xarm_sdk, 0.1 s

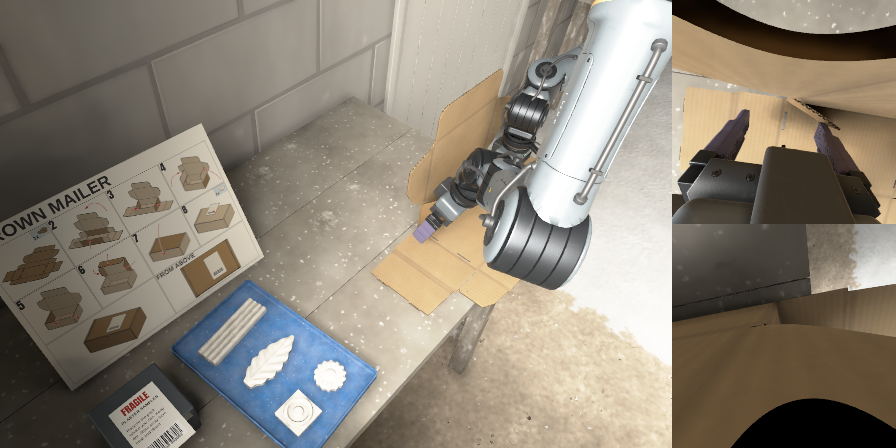R 226 -78 795, 0 0 -100, 0 -100 0, 7. L 250 166 834, 36 0 -93, -1 -100 0, 94. Base. Camera -89 857 1630, 45 -50 -74, -72 -69 3
right.set_servo_cartesian([226.3, -78.4, 794.9, -179.8, -0.1, -0.1])
right.set_gripper_position(60)
left.set_servo_cartesian([249.9, 166.3, 833.9, -179.8, -20.9, -0.8])
left.set_gripper_position(848)
base.move(0.0, 0.0, 0.0)

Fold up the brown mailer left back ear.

right.set_servo_cartesian([226.7, -79.0, 787.6, -180.0, 0.0, -0.1])
right.set_gripper_position(0)
left.set_servo_cartesian([258.6, 161.8, 833.9, -179.9, -21.0, -0.8])
left.set_gripper_position(850)
base.move(0.0, 0.1, 0.0)
